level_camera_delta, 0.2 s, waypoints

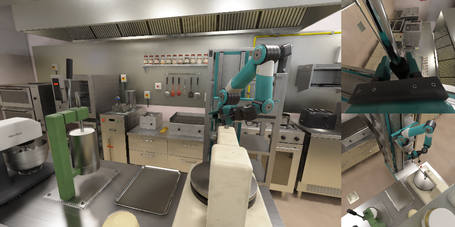R 236 237 890, -79 27 55, -28 -96 6, 39. Camera 592, 0 24 97, 100 0 0

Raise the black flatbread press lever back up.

R503512497496502501496
